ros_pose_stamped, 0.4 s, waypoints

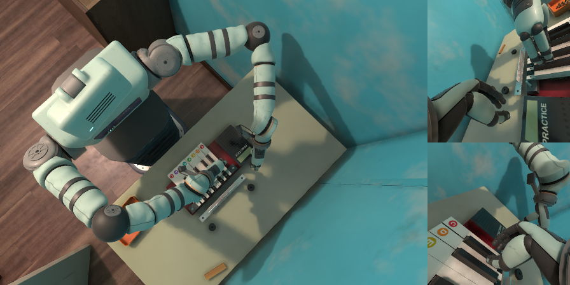R 459 125 88, -2 7 -100, 14 99 7, 17, tips 13 23 104, 19 53 105, 6 53 106. L 539 242 95, -1 -1 -100, -74 68 0, 13, tips 13 -26 105, 20 -52 105, 6 -53 105. Base. Camera 477 69 1208, -8 10 -99, 71 71 1
right_pose: {position: {x: 0.4587, y: 0.1252, z: 0.0877}, orientation: {x: -0.070, y: -0.997, z: -0.035, w: 0.013}}
right_gripper: {position: 0.0174}
right_thumb: {thumb_x: 0.0128, thumb_y: 0.0230, thumb_z: 0.1044}
right_index: {index_x: 0.0193, index_y: 0.0533, index_z: 0.1053}
right_middle: {middle_x: 0.0055, middle_y: 0.0527, middle_z: 0.1055}
left_pose: {position: {x: 0.5388, y: 0.2425, z: 0.0946}, orientation: {x: 0.401, y: -0.916, z: 0.005, w: 0.006}}
left_gripper: {position: 0.0131}
left_thumb: {thumb_x: 0.0126, thumb_y: -0.0265, thumb_z: 0.1046}
left_index: {index_x: 0.0198, index_y: -0.0517, index_z: 0.1051}
left_middle: {middle_x: 0.0058, middle_y: -0.0526, middle_z: 0.1048}
base: {forward: 0.0000, left: 0.0000, turn_left: 0.000}

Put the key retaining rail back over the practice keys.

right_pose: {position: {x: 0.4950, y: 0.0808, z: 0.1008}, orientation: {x: -0.279, y: -0.958, z: -0.054, w: 0.039}}
right_gripper: {position: 0.0148}
right_thumb: {thumb_x: 0.0128, thumb_y: 0.0260, thumb_z: 0.1044}
right_index: {index_x: 0.0203, index_y: 0.0533, index_z: 0.1054}
right_middle: {middle_x: 0.0055, middle_y: 0.0528, middle_z: 0.1055}
left_pose: {position: {x: 0.5568, y: 0.1592, z: 0.0979}, orientation: {x: 0.583, y: -0.809, z: 0.052, w: 0.052}}
left_gripper: {position: 0.0134}
left_thumb: {thumb_x: 0.0127, thumb_y: -0.0261, thumb_z: 0.1046}
left_index: {index_x: 0.0198, index_y: -0.0516, index_z: 0.1051}
left_middle: {middle_x: 0.0058, middle_y: -0.0525, middle_z: 0.1048}
base: {forward: 0.0001, left: 0.0000, turn_left: 0.000}
